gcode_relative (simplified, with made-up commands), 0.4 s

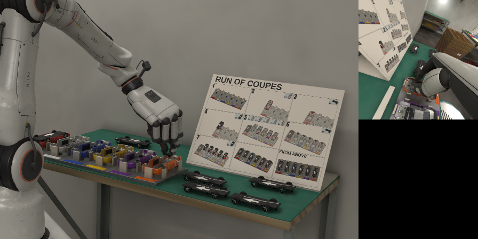R 553 153 67, 25 10 -96, 38 -92 0, 0, tips 21 53 176, 23 79 178, 9 64 89, -14 60 80, -31 59 72. Base. Camera -260 -1224 497, 51 83 -21, 86 -51 5

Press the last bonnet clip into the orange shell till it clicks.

G91 G1 X3.4 Y0.7 Z-18.2 A-0.6 B1.0 C0.4 S0.0
